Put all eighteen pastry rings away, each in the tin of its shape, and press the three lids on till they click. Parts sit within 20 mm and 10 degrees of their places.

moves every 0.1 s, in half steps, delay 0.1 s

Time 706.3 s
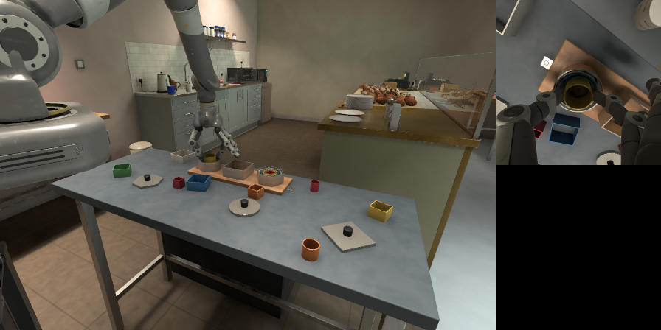C522 R462585491500600500600500507045t500465676i530610668m500533678r470611668e449443426

Rt500498500m500501500
Rt500497500m500503500
Rt500497500r500498501
Rt500498500i500501499m500503500
Ri500508495r500507495
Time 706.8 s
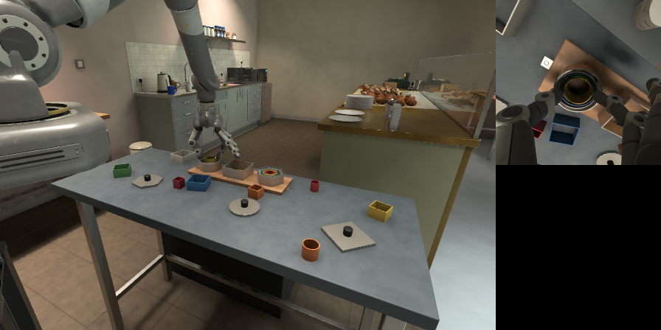C522 R462585491500600500600500507051t500462676i530610668m500536679r470610668e449443426

Ri500510493r500511492
Ri500510492r500512491
Ri500507494r500507494
Ri500505496r500504496
Ri500504497r500504497
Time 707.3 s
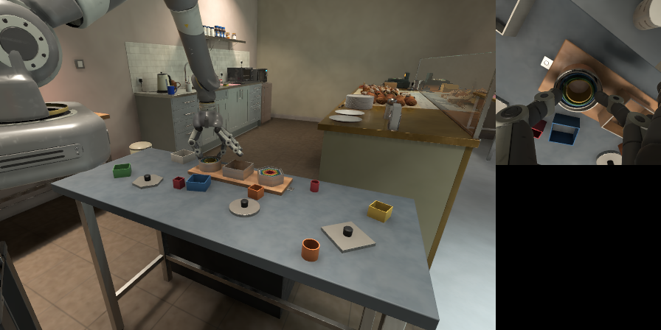C522 R462585491500600500600500507052t500461676i530623658m500537679r470621660e449443426

Rr500504496
R500494500
R501482498r500502498
R511470484
R526464460
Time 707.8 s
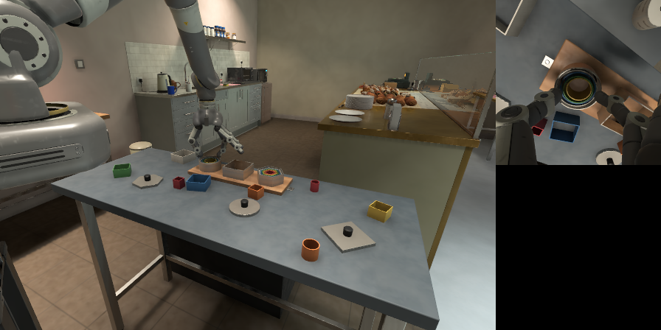C522 R463581490500600500600500507052t500461676i530625657m500537679r470625657e449440424

R540472435
R551486417e531466451
R556496410498500499500e535472450
R556500410
R556500410
